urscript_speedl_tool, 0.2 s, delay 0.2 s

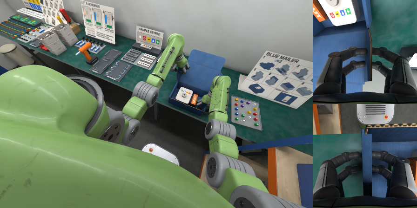R 341 717 322, -15 94 -30, -89 0 45, 16, tips 18 -16 130, 18 16 131, -18 16 130, -18 -16 130. L 183 554 567, 35 92 18, -75 16 64, 0, tips 19 13 129, 18 -2 127, -18 -5 130, -18 10 129. Base. Camera 724, 0 88 47, 100 0 0

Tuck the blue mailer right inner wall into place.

speedl(in_tool([0.000, 0.000, 0.000, 0.00, 0.00, 0.00]), a=5) # right
rq_move(222) # right
set_thumb([0.000, 0.000, 0.000]) # right
set_index([0.000, 0.000, 0.000]) # right
set_middle([0.000, 0.000, 0.000]) # right
set_ring([0.000, 0.000, 0.000]) # right
speedl(in_tool([0.023, -0.008, -0.011, 0.00, 0.00, 0.00]), a=5) # left
rq_move(255) # left
set_thumb([0.000, 0.000, 0.000]) # left
set_index([0.000, 0.000, 0.000]) # left
set_middle([0.000, 0.000, 0.000]) # left
set_ring([0.000, 0.000, 0.000]) # left
set_base([0.000, 0.000, 0.00])
